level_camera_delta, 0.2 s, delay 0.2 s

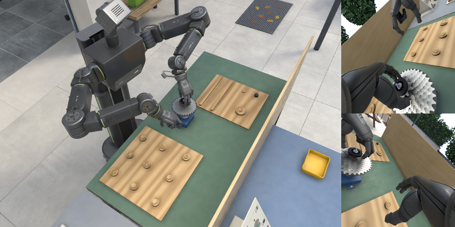R -48 1047 769, 0 100 0, 100 0 -4, 60, tips 12 3 105, 20 76 105, 5 76 105, -8 34 55, -18 33 50. L 22 1086 960, 0 100 1, -45 -1 89, 49, tips 12 -8 105, 20 -70 105, 6 -70 105, -8 -34 55, -18 -33 50. Base. Camera 1259, -3 78 63, 100 4 0

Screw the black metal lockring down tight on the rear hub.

R500500499500500500499t500501500i500500500m500500500r500500499l499500500 L500499498499377496499t500500500i500500500m500501500r500500499l500500499
